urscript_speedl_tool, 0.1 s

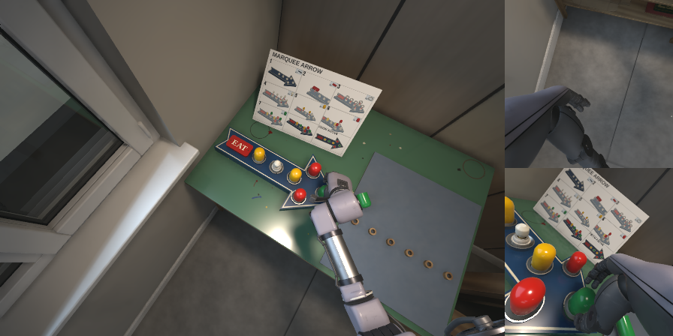R 263 830 239, -2 100 0, 30 1 95, 53, tips 15 13 124, 24 81 125, 5 81 125, -11 40 65, -27 38 59. L -159 1073 -440, 30 61 -73, 20 -79 -58, 96, tips 15 12 123, 26 -105 124, 5 -106 125, -16 -106 122, -40 -102 103. Base. Camera 1733, 0 93 36, 100 0 0

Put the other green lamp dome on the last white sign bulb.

speedl(in_tool([-0.010, 0.001, -0.129, -0.03, -0.07, -0.17]), a=5) # right
rq_move(114) # right
set_thumb([0.000, 0.000, 0.000]) # right
set_index([0.000, 0.000, 0.000]) # right
set_middle([0.000, 0.000, 0.000]) # right
set_ring([0.000, 0.000, 0.000]) # right
set_little([0.000, 0.000, 0.000]) # right
speedl(in_tool([0.000, 0.000, 0.000, 0.00, 0.00, 0.00]), a=5) # left
rq_move(0) # left
set_thumb([0.000, 0.000, 0.000]) # left
set_index([0.000, 0.000, 0.000]) # left
set_middle([0.000, 0.000, 0.000]) # left
set_ring([0.000, 0.000, 0.000]) # left
set_little([0.000, 0.000, 0.000]) # left
set_base([0.000, 0.000, 0.00])
